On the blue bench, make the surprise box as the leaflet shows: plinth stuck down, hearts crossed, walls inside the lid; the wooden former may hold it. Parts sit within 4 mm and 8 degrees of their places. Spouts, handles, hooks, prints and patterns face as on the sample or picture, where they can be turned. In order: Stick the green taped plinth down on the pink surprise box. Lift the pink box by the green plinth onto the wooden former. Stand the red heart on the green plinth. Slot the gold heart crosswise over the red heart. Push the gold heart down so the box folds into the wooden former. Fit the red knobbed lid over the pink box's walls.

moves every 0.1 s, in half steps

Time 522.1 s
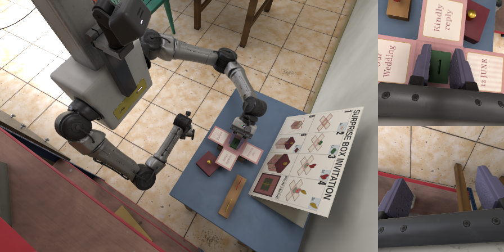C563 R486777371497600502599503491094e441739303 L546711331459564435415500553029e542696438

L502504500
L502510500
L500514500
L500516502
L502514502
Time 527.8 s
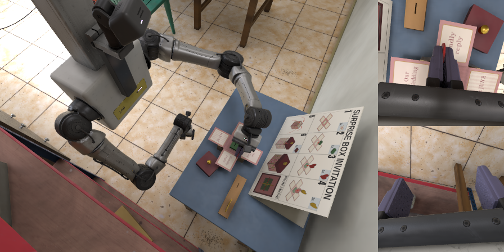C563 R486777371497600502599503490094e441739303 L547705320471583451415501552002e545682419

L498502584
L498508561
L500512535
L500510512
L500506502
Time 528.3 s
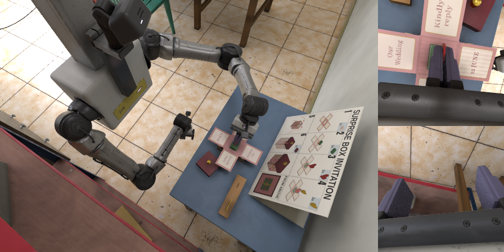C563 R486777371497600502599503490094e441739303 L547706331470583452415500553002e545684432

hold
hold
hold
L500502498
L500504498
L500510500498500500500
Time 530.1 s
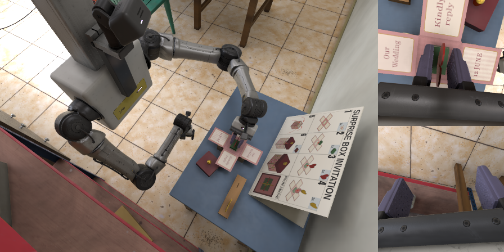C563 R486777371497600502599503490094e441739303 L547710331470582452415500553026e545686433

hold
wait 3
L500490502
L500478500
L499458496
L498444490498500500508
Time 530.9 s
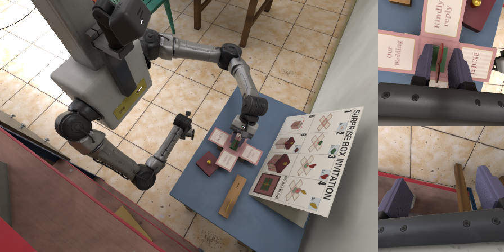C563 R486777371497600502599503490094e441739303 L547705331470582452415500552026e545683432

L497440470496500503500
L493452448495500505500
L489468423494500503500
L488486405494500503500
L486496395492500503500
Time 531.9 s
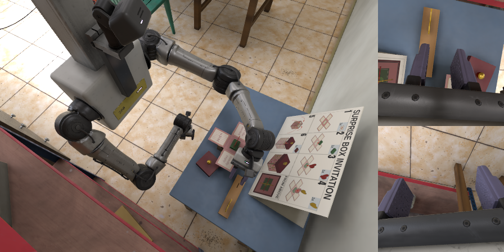C563 R486777371497600502599503491094e441739303 L541699289464574443415500553034e537680392

L492572440494498503500
L494570450494498503500
L496556466
L498536478496500501500
L500516490498500500500
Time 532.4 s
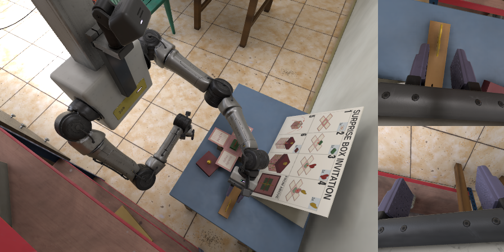C563 R486777371497600502599503490094e441739303 L539714277463571440415500553034e529686381

hold
hold
L500506500500500500481
L500514498
L497524494
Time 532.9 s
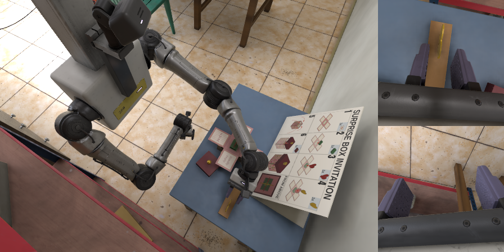C563 R486777371497600502599503490094e441739303 L539717276463571440415500553034e528687380

L497530492
L494534491
L495532493
L497522496
L500510498
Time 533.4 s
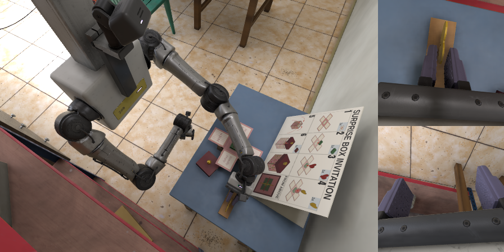C563 R486777371497600502599503490094e441739303 L538724274463571440415500553015e525690378

L500504498
hold
hold
L500498500500500500485
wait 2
L500500500
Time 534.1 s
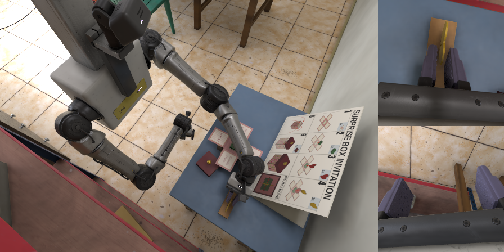C563 R486777371497600502599503490094e441739303 L538724274463571440415500553011e525690378

hold
hold
hold
hold
L500492500
L500480502
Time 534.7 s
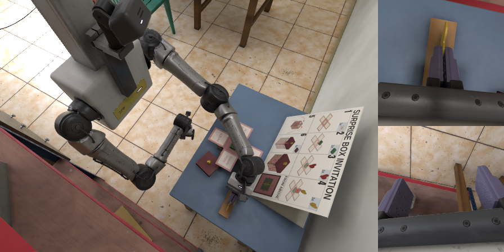C563 R486777371497600502599503490094e441739303 L538724274463571440415500553002e525690378

L501466506500496500500
L502456510500490500500
L504454522500482500500
L505458532500474500500
L505464540500468500500
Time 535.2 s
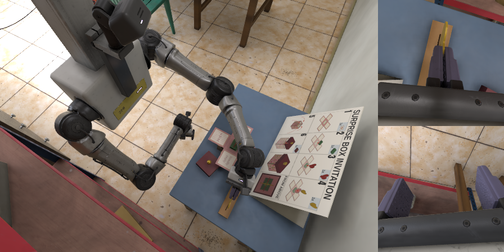C563 R486777371497600502599503490094e441739303 L539713278471571436409500541002e532687387

L503466544500464500500
L503468544500462500500
L505468544500462502500
L506468546500464502500
L506470548500462500500
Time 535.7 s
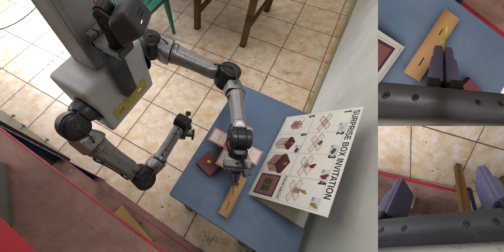C563 R486777371497600502599503490094e441739303 L540704290495571429400500508002e541683404

L506474548500462500500
L506474548500462502500
L506474550500462502500
L507476552500462500500
L507478552502462500500
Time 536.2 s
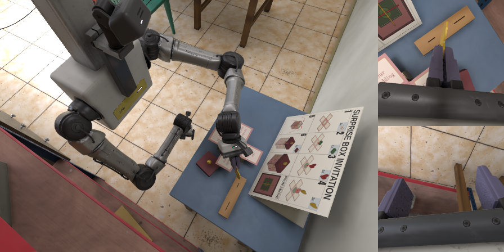C563 R486777371497600502599503490094e441739303 L542697304520570432404500472002e544680415

L505478552502462502500
L505478552500462500500e506484525
L505482554500462500500
L505488556500462500500
L506496558500462500500
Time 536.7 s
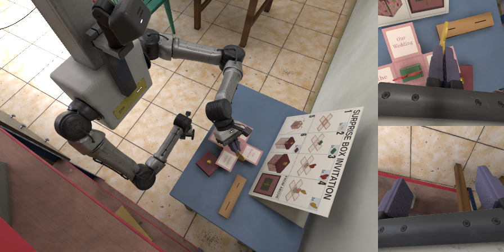C563 R486777371497600502599503491094e440738303 L543692319542570443420500440002e546677422

L504500558500462500500
L504502558502464502500
L505504554502466502500
L504508546502472500500
L501514532500480500500
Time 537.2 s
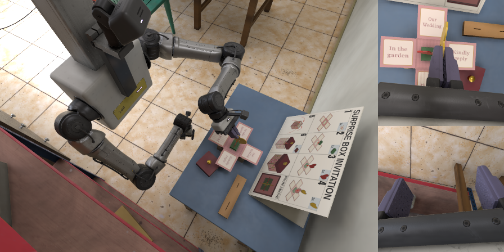C563 R486777371497600502599503490094e440738303 L544692334558571459442500418002e546678427

L501518518500488500500
L499516506
L500510502
L500504500
hold
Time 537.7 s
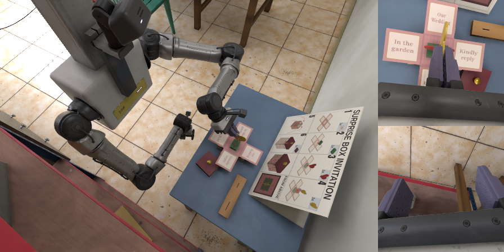C563 R486777371497600502599503490094e440738303 L544696336560571462447500415001e546679428

hold
L500502498500498500500
L500506498
L498512498
L498520500
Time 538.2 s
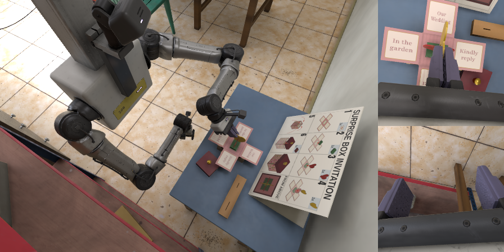C563 R486777371497600502599503490094e440738303 L544697336560571463448500415001e546680428

L498528500e499508504
L500536500
L500540500
L498540500
L498530500
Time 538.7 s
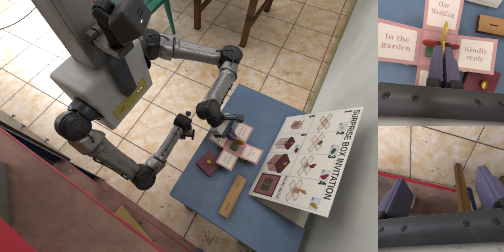C563 R486777371497600502599503491094e440738303 L544706336561570463448500415001e545684429

L500522500
L500512500
L500506500
hold
hold
L500502500500500500511
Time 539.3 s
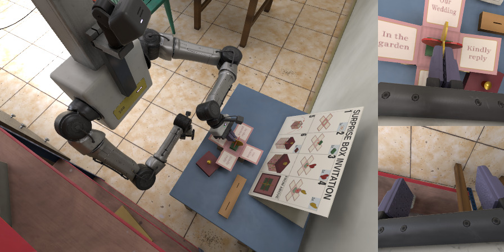C563 R486777371497600502599503490094e440738303 L544708336560571463448500415001e545686429

hold
hold
hold
hold
hold
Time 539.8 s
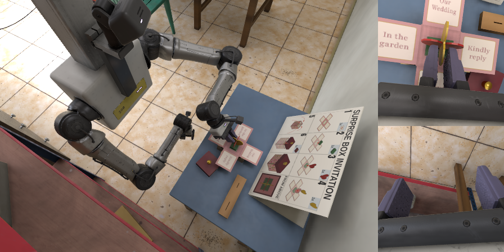C563 R486777371497600502599503490094e440738303 L544708336560571463448500415012e545686429

hold
hold
L500492500502500502500
L498484500503500504500
L498470500503500506500
L498462500506502509500
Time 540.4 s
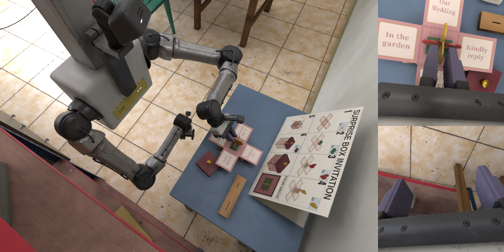C563 R486777371497600502599503490094e440738303 L544705336559573464448500415012e545684428

L498462500508506513500
L498466498509512515500
L502480498511518516500
L503490495513522518500
L505498495515526518500
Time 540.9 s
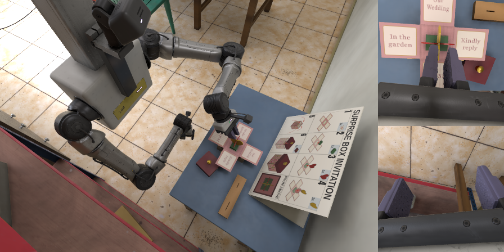C563 R486777371497600502599503490094e440738303 L544698336543583465437500422012e546678428

L505500493517528517500
L505502495519528517500
L505502495519528517500
L506502497519528517500
L506504497519526515500
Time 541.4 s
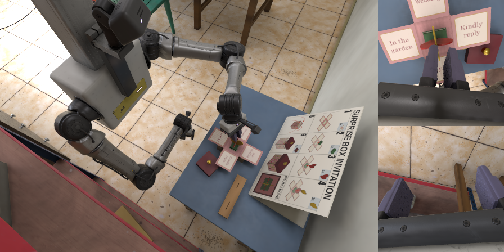C563 R486777371497600502599503490094e440738303 L545698334520594472419500442012e546675425

L506506497520526513500
L506506497522528512500
L508506497522528511500
L508508497522526509500
L508510499522524509500
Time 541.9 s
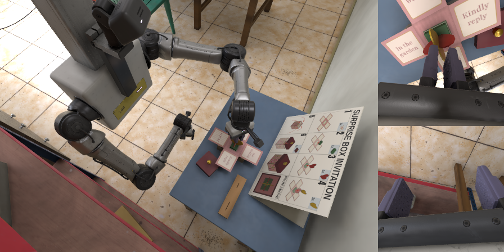C563 R486777371497600502599503490094e440738303 L547700333504599489407500464012e546672418

L506510499519522507500
L504518499513516504500
L502524500508510501500
L500530502504506501500
L500536502
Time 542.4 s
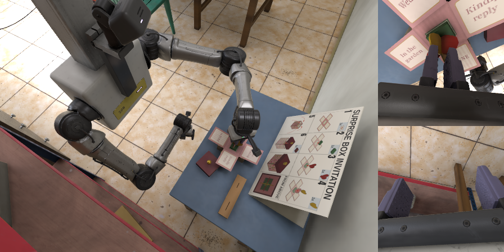C563 R486777371497600502599503491094e440738303 L548705333500600500403500477013e545673414

L498540502
L498542502
L498544502
L498542502
L500536502
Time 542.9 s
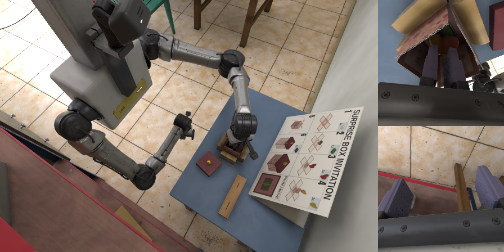C563 R486777371497600502599503490094e440738303 L548714333500600500403500477013e545678414

L500526502
L500516500
L500510500
hold
hold
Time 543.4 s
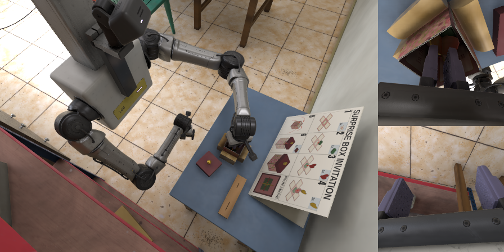C563 R486777371497600502599503490094e440738303 L548717333500600500403500477013e544679415

L498500500
L498488500
L491472495498498498500
L484458489493498497500
L466460477485498496500
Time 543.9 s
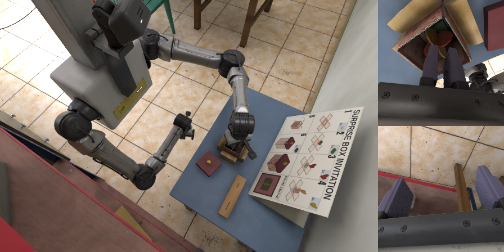C563 R486777371497600502599503490094e440738303 L545711332501600497403500476012e545677414

L450470468477498496533
L432486459472498492500
L423498452468498491500
L423508450466496491500
L432516455466496491500
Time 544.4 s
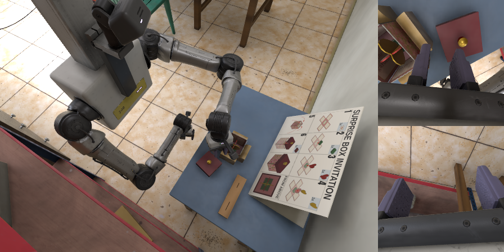C563 R486777371497600502599503490094e440738303 L527709320509595469404500473036e543681412

L447528464468498493500
L461536472472498492500
L475534484481498495500
L484524490489500498500
L495512497494500499500
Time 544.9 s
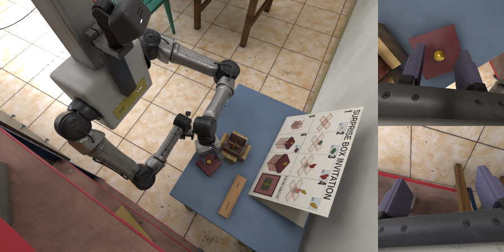C563 R486777371497600502599503491094e440738303 L519717314514587452404500472045e541690412

hold
hold
L500500500
L500502500502500500485
L500506498
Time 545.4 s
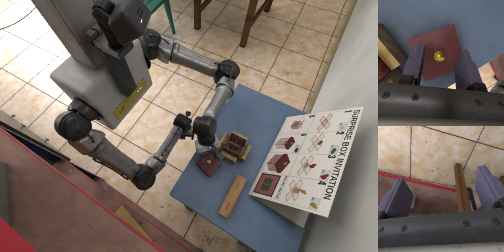C563 R486777371497600502599503490094e440738303 L519717315514587452404500472045e541691412

L502510498
L501520496
L501528494
L501528494
L501524496
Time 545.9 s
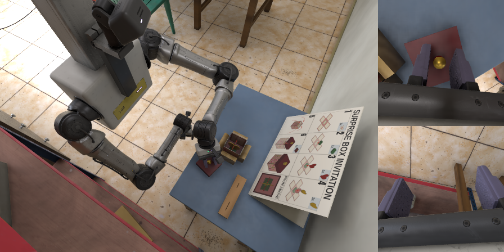C563 R486777371497600502599503490094e440738303 L519723313514587453404500472030e540693412

L502518498
L502510498
L502504500
L500502500
L500500500500500500469
hold
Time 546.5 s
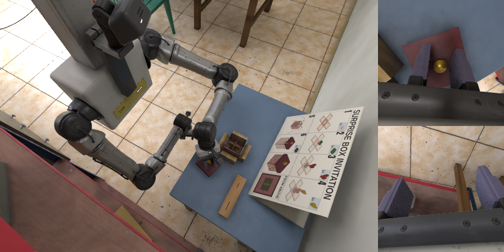C563 R486777371497600502599503490094e440738303 L519725313514587453404500472030e539695412

hold
hold
hold
hold
hold
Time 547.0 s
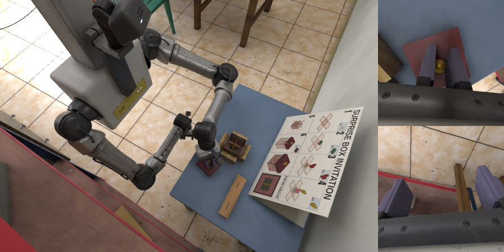C563 R486777371497600502599503490094e440738303 L519725313514587453404500472018e539695412

hold
L500494500
L500484500500498500500
L500466500500496500500e507476495
L500448500500494500500
L504428501500492500500
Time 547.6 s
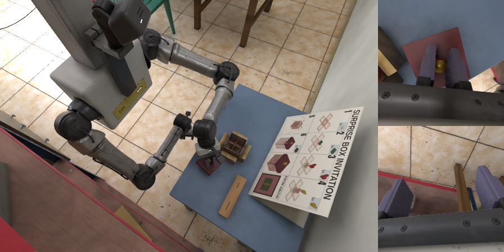C563 R486777371497600502599503490094e440738303 L519718313515587453405500469018e541690410

L511420506500490500500
L527430516500488500500
L543448525500486500500
L563470538500486500500
L577488546502486500500
